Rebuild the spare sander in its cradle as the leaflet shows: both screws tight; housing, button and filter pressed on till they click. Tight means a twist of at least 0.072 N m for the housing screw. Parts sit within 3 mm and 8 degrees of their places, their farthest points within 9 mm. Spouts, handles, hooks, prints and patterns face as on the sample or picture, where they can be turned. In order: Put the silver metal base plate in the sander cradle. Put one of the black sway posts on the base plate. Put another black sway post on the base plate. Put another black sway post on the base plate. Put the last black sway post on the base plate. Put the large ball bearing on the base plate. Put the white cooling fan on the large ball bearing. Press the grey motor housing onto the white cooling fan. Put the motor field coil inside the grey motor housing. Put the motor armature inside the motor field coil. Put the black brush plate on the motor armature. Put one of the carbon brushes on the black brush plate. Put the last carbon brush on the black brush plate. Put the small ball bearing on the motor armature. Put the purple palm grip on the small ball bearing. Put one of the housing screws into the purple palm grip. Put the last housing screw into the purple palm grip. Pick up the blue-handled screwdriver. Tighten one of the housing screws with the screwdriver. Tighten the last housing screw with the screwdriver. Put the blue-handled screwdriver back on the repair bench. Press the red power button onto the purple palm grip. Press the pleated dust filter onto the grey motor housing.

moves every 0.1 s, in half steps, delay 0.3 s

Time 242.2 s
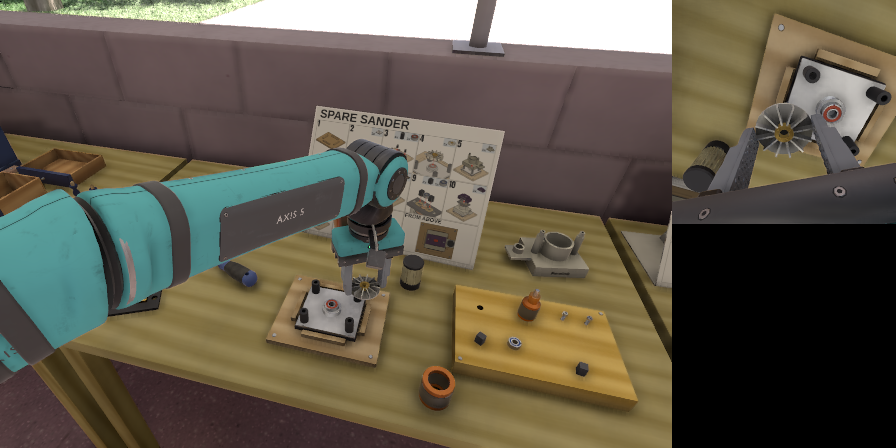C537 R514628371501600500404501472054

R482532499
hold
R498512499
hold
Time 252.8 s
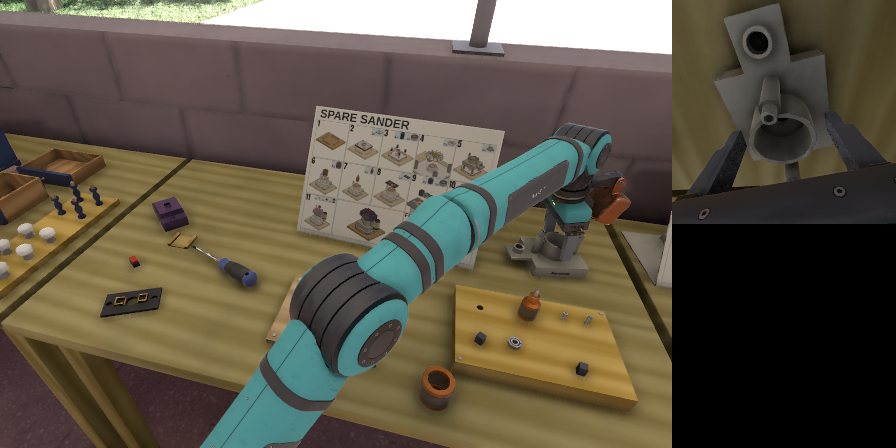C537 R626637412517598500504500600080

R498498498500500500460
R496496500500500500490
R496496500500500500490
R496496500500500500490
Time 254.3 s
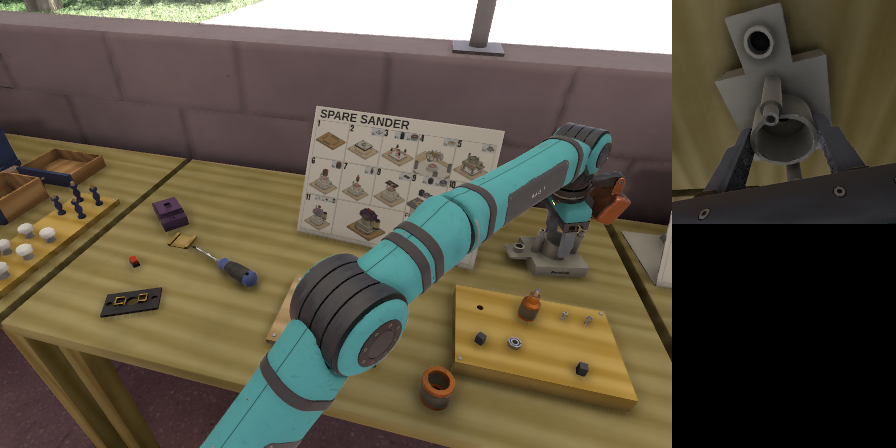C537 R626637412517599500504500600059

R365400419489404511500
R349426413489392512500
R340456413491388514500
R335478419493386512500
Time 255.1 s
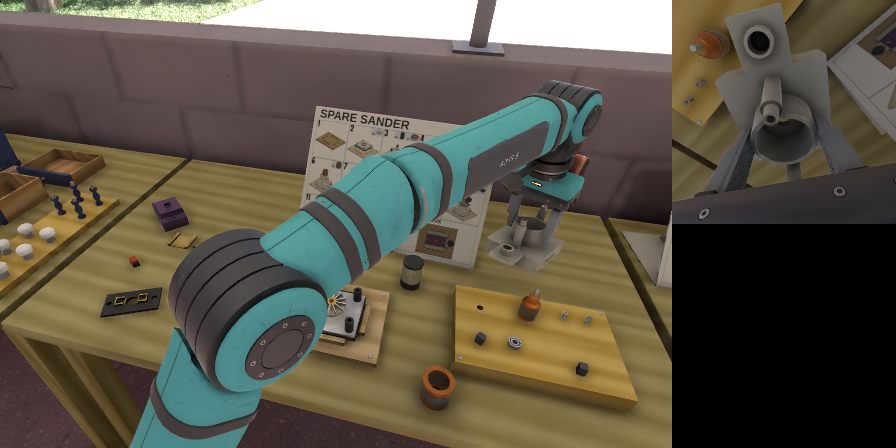C537 R593613393508600501428505570059

R322496445503384511500
R322496452504384512500
R319496458506384512500
R317498465508384512500
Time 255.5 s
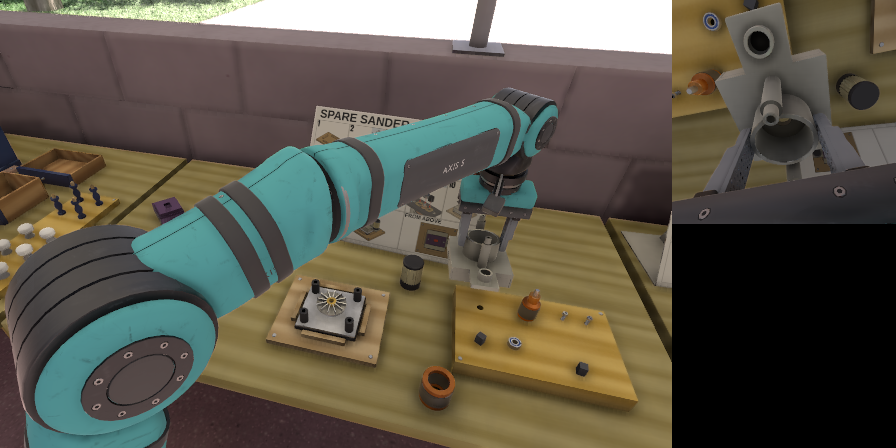C537 R566613382501600503401501514059

R318496470511384510500
R320496476513386509500
R331496481513394510500
R348498488513406507500
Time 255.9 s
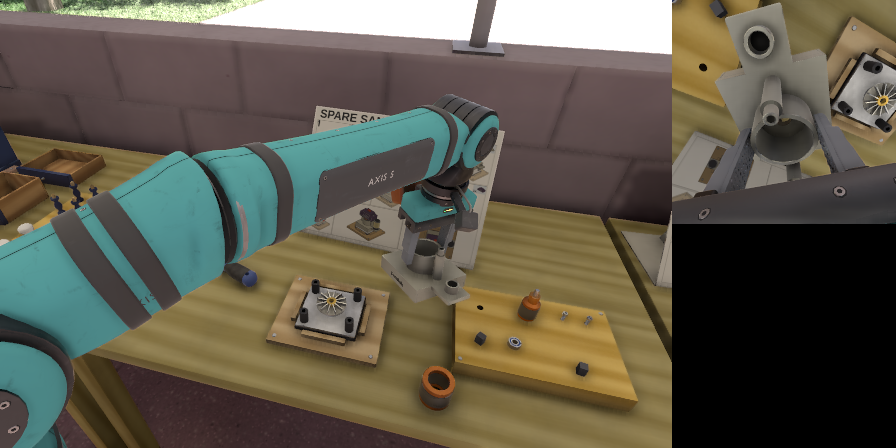C537 R539613375493600503412496453059

R382500492510428508500
R417506496507450505500
R454524499506472504500
R479542500503486501500
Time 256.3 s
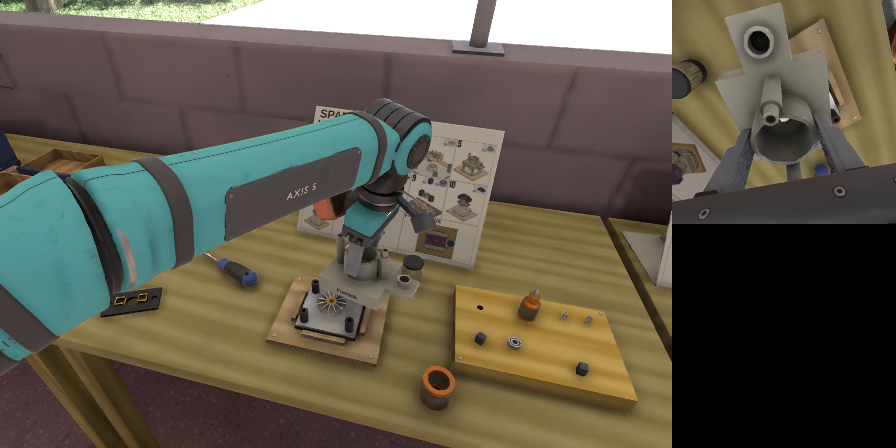C537 R510613371486599504458498409059

R492548500
R498542499
R498526499
hold
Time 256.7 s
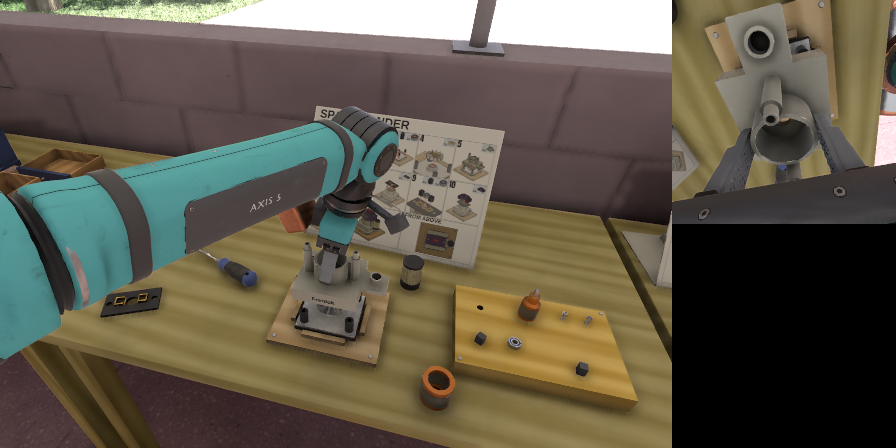C537 R502616371483599505474500403059

hold
R500498500
hold
hold
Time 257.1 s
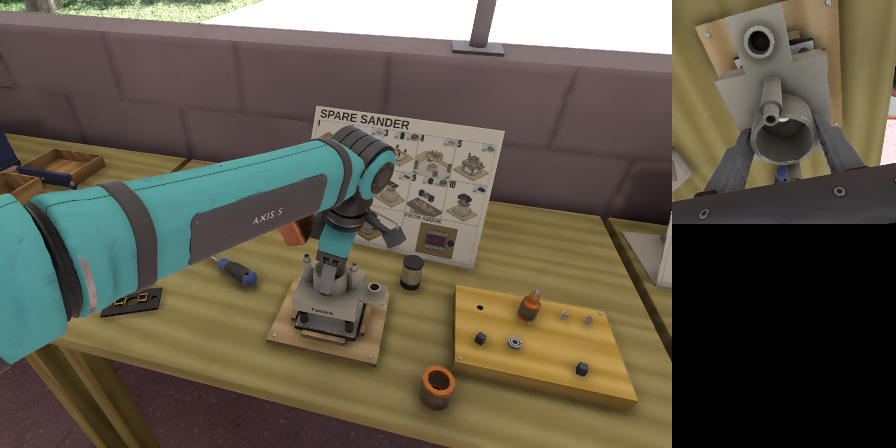C537 R501622371483599504475500403059

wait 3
R499498498
hold
hold
R499500496
R500502494
R500504494
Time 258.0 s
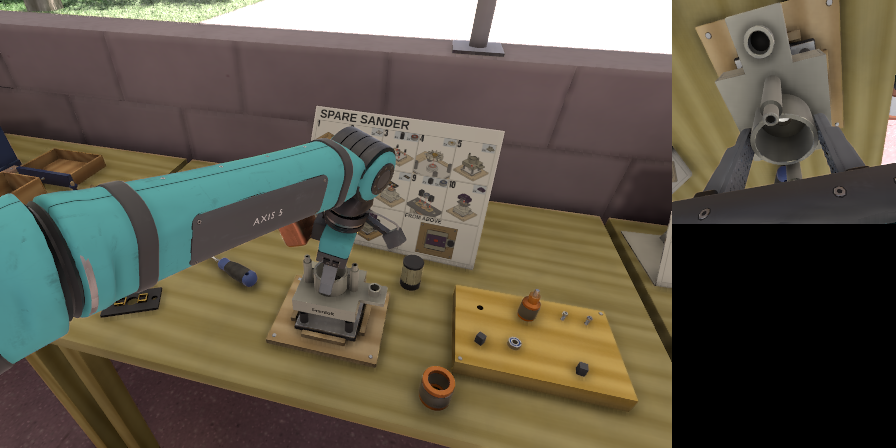C537 R502623371483599505475500403059

R500506494
R499506496
R499508496
R499512498
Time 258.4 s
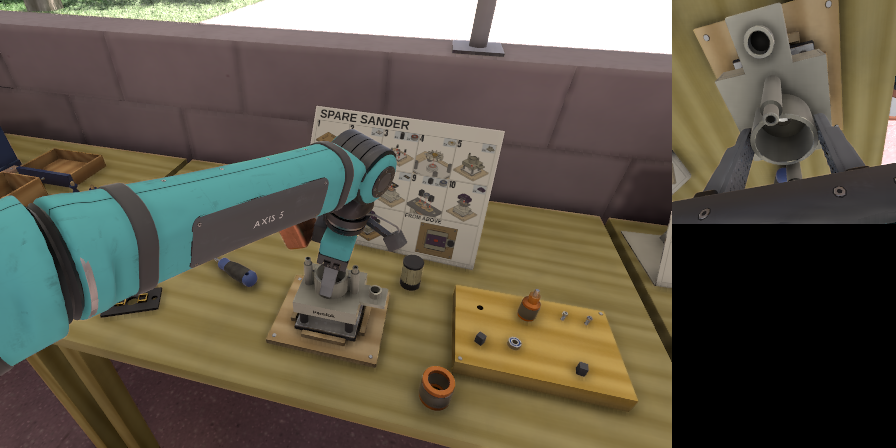C537 R502623371483599505475500403059

R499516498
R499520498
R498518499
R498512499
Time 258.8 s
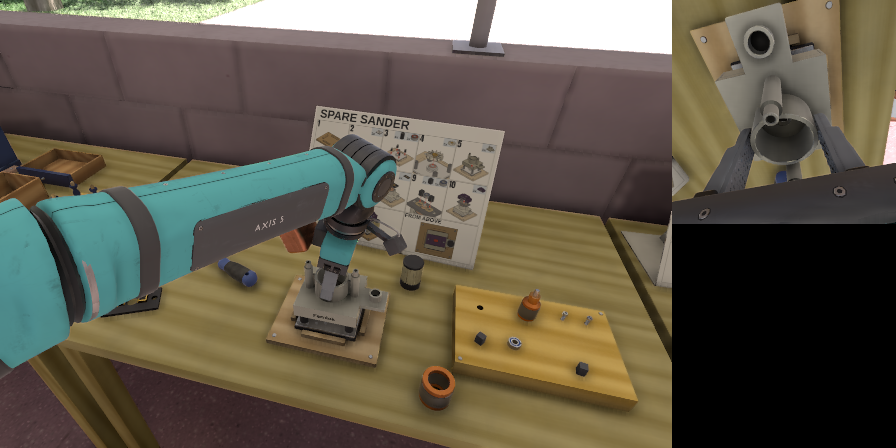C537 R502625370483599505475500403059

hold
hold
hold
R499502498
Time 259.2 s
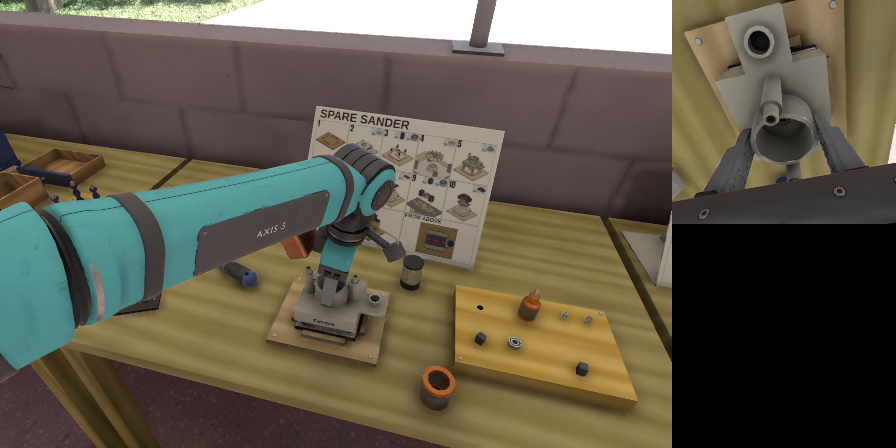C537 R502629370483599504475500403059

R498508499
R498518499
R496524499
R496528499
R496532499
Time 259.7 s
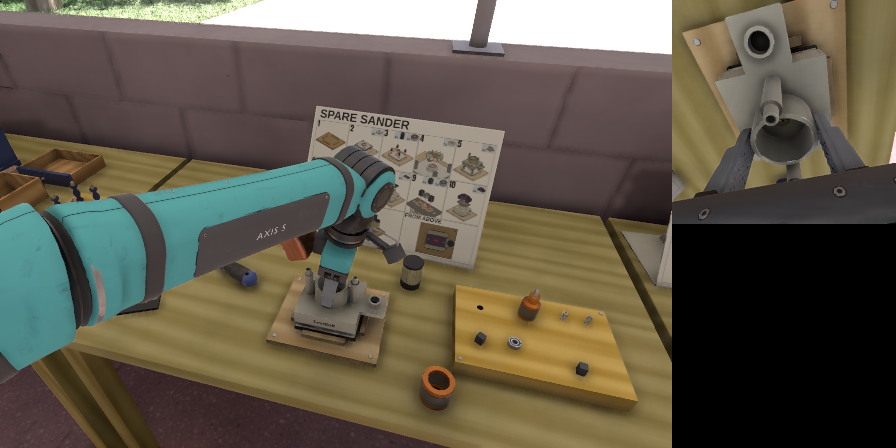C537 R502629370483598504475500403059

R496532499
R496530499
R498524499
R498514499
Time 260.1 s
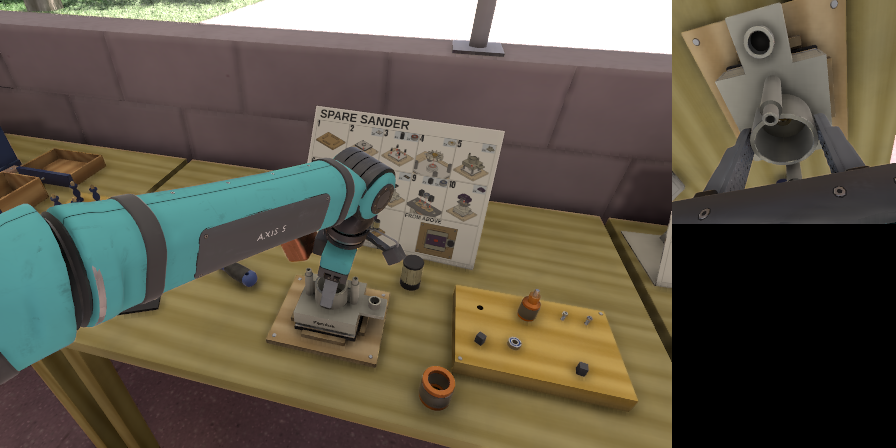C537 R502630370483598505475500403059

R498506499
R499500498
R499498498
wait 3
R498502499
R498508499
R498518499
R496528499
R496534499
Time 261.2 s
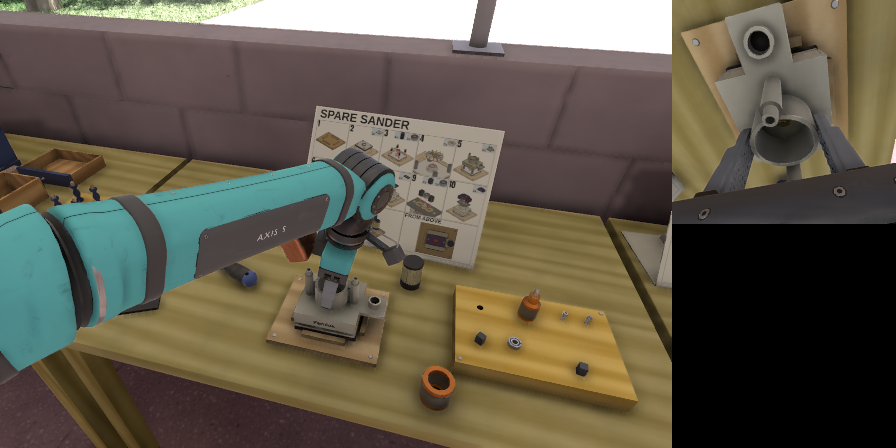C537 R502630370484599505475500403059

R496538499
R496540499
hold
R498528499
R498522499
R498512499
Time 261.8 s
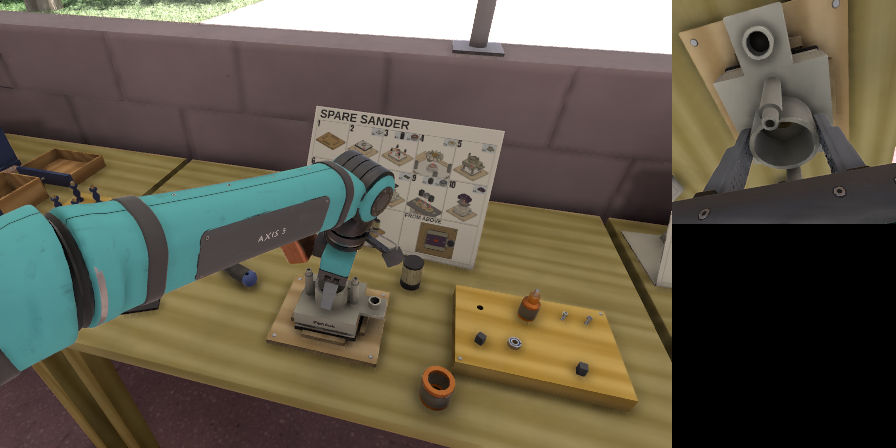C537 R502631370483599505475500403060

R499502498
R499498498
R499494498
R499492498
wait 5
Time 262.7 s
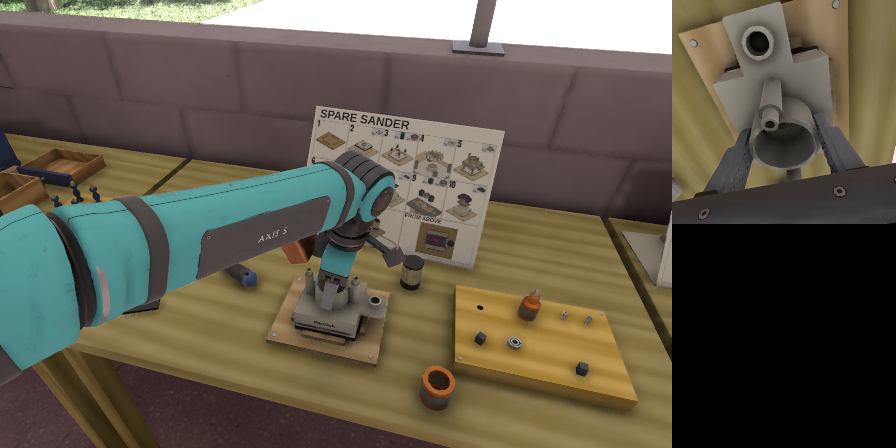C537 R502631370483599504475500403059

R498502499
R498508499
R498522499
R498532500
R496540501
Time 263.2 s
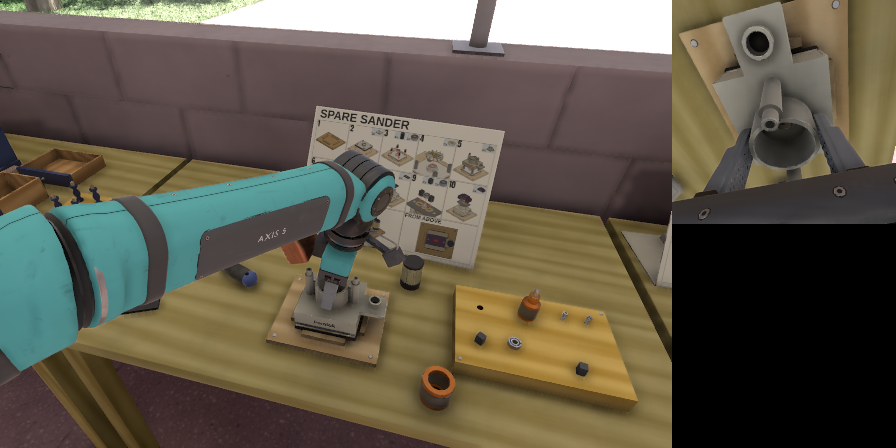C537 R502631370484599505475500403059

R496546501
hold
hold
R496542501
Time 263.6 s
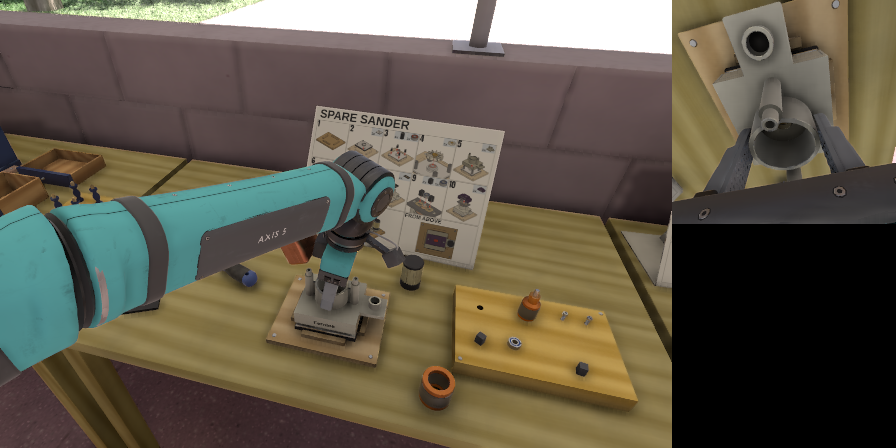C537 R502631370483599504475500403059

R498534501
R498524501
R500512500
R500506500
R500502500
R500500500
hold
R499500498
hold
hold
R499506498
R499512498
R498524499
R498536499
R498544499
R496548499
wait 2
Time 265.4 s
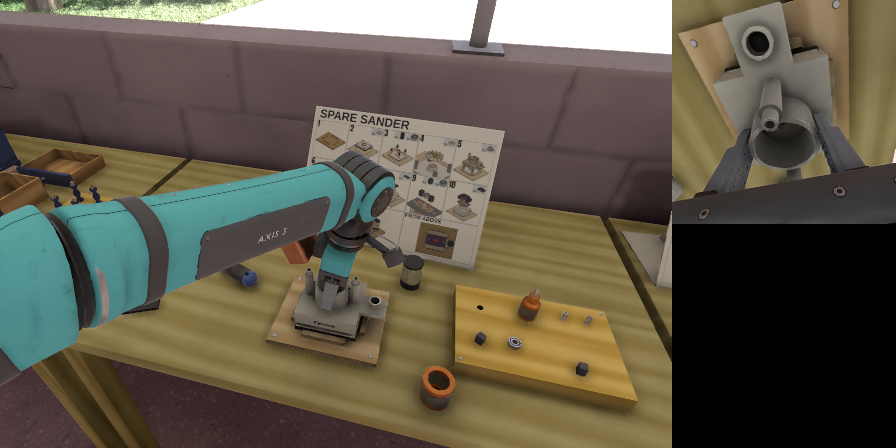C537 R502631370483599504475500403059

R500498500
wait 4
R500500500500500500510
R500500500500500500508
hold
